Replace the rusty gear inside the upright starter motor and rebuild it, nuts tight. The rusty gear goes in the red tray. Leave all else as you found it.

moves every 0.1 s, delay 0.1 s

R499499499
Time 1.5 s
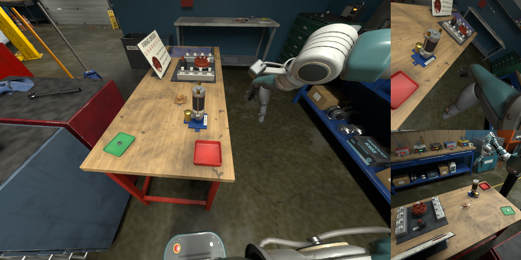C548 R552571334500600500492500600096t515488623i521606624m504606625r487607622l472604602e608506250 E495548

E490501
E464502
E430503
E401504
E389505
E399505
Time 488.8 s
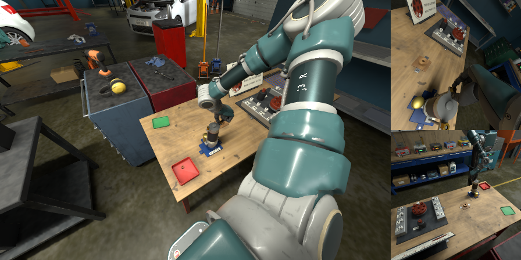C550 R535623362500600501592500540002t510534624i517558626m507545563r490543556l478542551e559514323 E462550

Rt501496500i500503500
Rt503493500i499509499m500501503r500498504l500498503
Rt504494500m500499504r500499503l501497505
Ri498505500m500498508r500498507l500499503
Rm499499508r500499504l501499505
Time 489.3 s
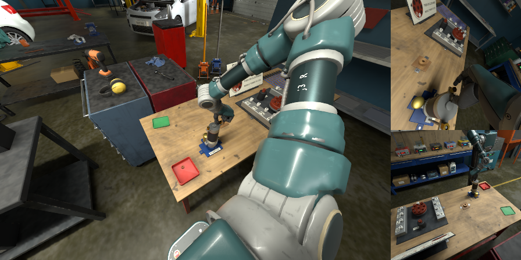C550 R535623362500600501592500540014t513527624i516567625m507544566r490541559l478540554e559514323 E462550

R500495499
R500490498m500500502r500500502l501499504
R499486498500496500500m500500502r500500502
R499486497500489500500r500500502
R495487495500478500500r500500502l500500501
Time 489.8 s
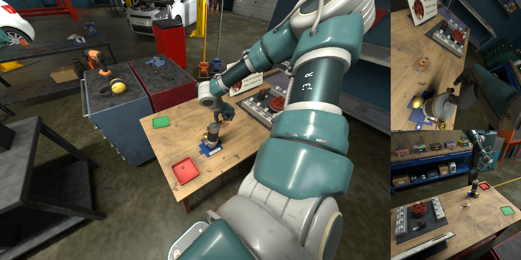C550 R535619362500600500590500543014t514526624i515567626m506543573r490540564l479539559e561512321 E462550

R490488491500467500500
R485489489500459499500e518489483
R482491487501455499500e518490482
R480495486500453500500e519492482
R479498486500452500500e521495482
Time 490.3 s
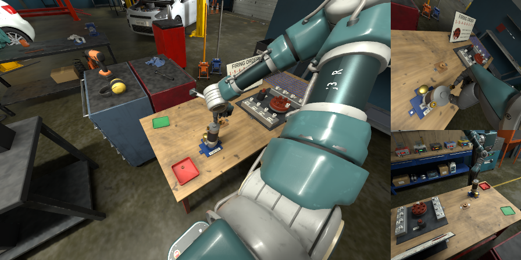C550 R528615358500600501547499588014t514526624i515567626m506543574r490540566l479539560e568507314 E462550

R480501487500453500500e519498485
R480504487500453500500e516501488
R483508488500458501500e513504493
R488510491500465501500e511507497
R494512495500477500500
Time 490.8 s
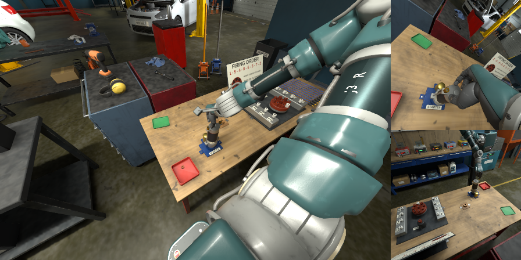C550 R518617353499600500471500596014t514526624i515567626m506543574r490540566l479539560e576506307 E462550

R498512498500488500500
R499512499
R500511499
R500507498
R500503499
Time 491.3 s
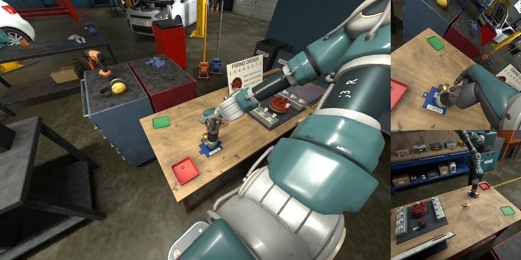C550 R517623352499600500456500590014t514526624i515567626m506543574r490540566l479539560e579512309 E462550

hold
hold
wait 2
Rt501503500i501495500
Rt501504500i501494500
Ri500494500
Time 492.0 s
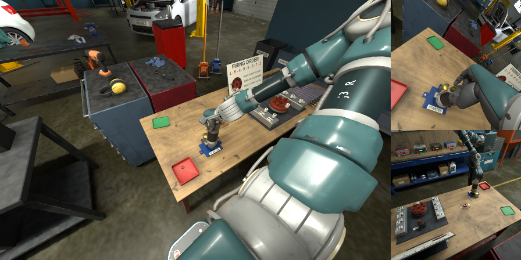C550 R517623352499600500456500590012t515527624i515565626m506543574r490540566l479539560e580513310 E462550

Rt500504501i500494500
Ri500494500
Rt500504500i501494500
Rt500506499i500499499
Rt500506499
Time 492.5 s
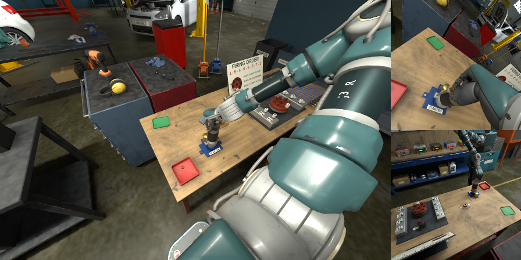C550 R517623352499600500456500590003t515533625i516559627m506543574r490540566l479539560e580513310 E462550

Rt500502500i501495499
Rt501511496i503483495m500500498r500500499l500500498
Rt502520492i505473489m500500497r500500497
Rt503527488i506468484m500500497l501500497
R500499497500505500500i506470485m500500497r500500497l501501497
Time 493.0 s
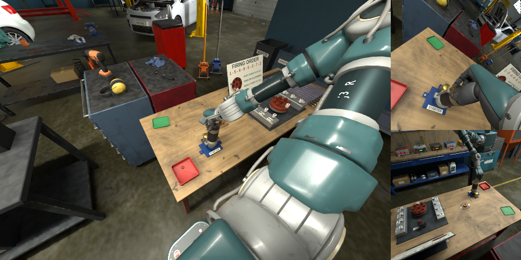C550 R517623352499600500456500590000t515535624i516557626m506544572r490540564l479539558e580513309 E462550

R500499497500523500500m500500497r500500497
R499499498500540500500m500500497l501500498e496518515
R500499498500550500500m500500497r500500497l500500498e489522522
R500499498500549499500e479517525
R501499497500542499500t509526489i506471486m500500497r500501497l500500498
